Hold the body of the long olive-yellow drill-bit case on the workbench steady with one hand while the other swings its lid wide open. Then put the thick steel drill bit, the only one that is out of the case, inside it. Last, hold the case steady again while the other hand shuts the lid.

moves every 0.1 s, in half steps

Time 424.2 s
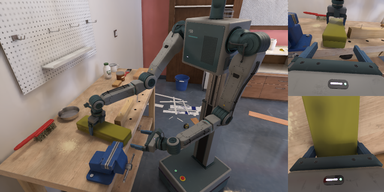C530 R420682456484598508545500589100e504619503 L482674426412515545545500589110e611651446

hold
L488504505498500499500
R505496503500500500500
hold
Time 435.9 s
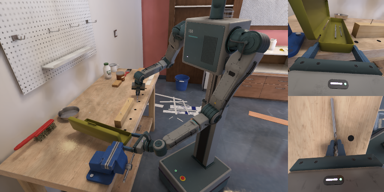C530 R483685572489594532599512499009e554626617 L468683432412516545546500589099e594648445

R500476500
R502460501
R503448499
R503450499
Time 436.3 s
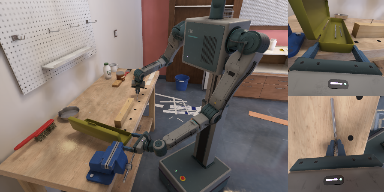C530 R483680572489594532599512499009e551623620 L468683432412516545546500589099e595648445

R503458499
R503474499
hold
hold
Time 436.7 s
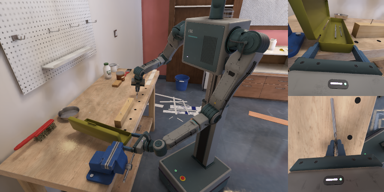C530 R483676572489594532599512499009e548620622 L468683432412516545546500589099e595648445

hold
R497482492498492504500
R491466482497482505500
R483448467496470509500
R475442452495462511500
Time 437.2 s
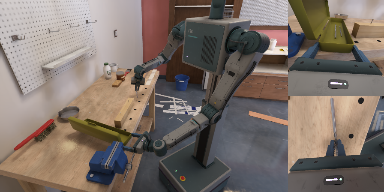C530 R481672570484594530599514507009e547618623 L468683432412516545546500589099e595648445

R463448430494456513500
R453458410494454513500
R446468393492456512500
R440474381492458512500
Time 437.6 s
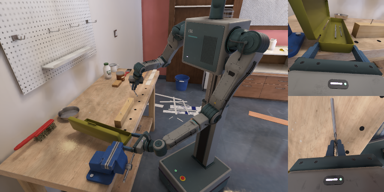C530 R474665557472594521593521531009e546626615 L468683432412516545546500589099e595648445

R440478374495460511500
R439480371495460511500
R439482371495464511500
R439484371496468509500
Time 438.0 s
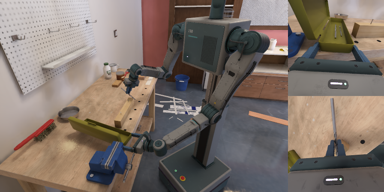C530 R463662536463592510582527550009e545642589 L468683432412516545546500589099e595648445

R439484371496470509500
R439486371496470509500
R440486372494472508500
R440488372494474508500
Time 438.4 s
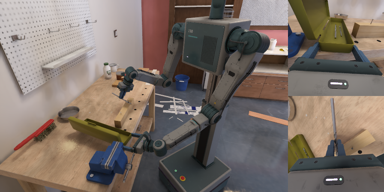C530 R452660515458591501571532563009e542649562 L468683432412516545546500589099e595648445

R440488372495476506500
R440490372496476507500
R442492373496476507500
R442494373496478507500
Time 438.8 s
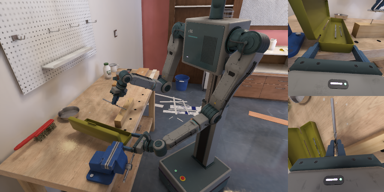C530 R442659493455589493560536571009e537648540 L468683432412516545546500589099e595648445

R442496373495478506500
R440498372495478506500
R441502375495478506500
R442510378496480507500
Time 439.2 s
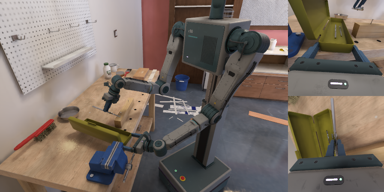C530 R432659472454587485549540577009e530643524 L468683432412516545546500589099e595648445

R449536392497484505500
R457564407497486505500
R469586431496492503500
R477590451
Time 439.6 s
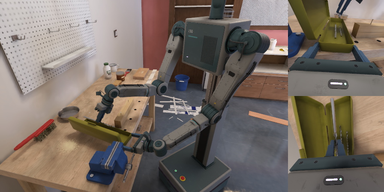C530 R423668455453586480541541581009e525638514 L468683432412516545546500589099e595648445

R484582465
R488568474
R493550483
R495534491500500500512
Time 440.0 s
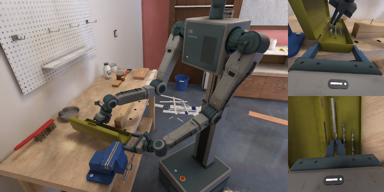C530 R421681449453586479541542581009e522635511 L468683432412516545546500589099e595648445

R497516496
R500506500
hold
hold
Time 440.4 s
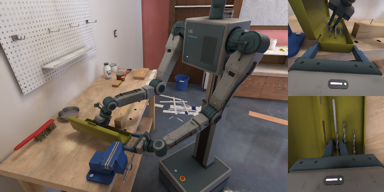C530 R420683449453586479541542581019e522635511 L468683432412516545546500589099e595648445

hold
R504496502
R507482508
R510464516
R514438522
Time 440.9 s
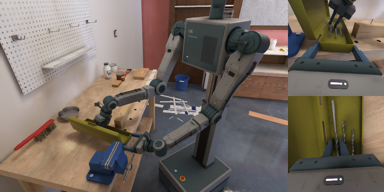C530 R421681450453586479541542581021e522636511 L468683432412516545546500589099e595648445

R515418523497500501506
R515402505488496496500
R512396484479490492512
R509396460472486488500
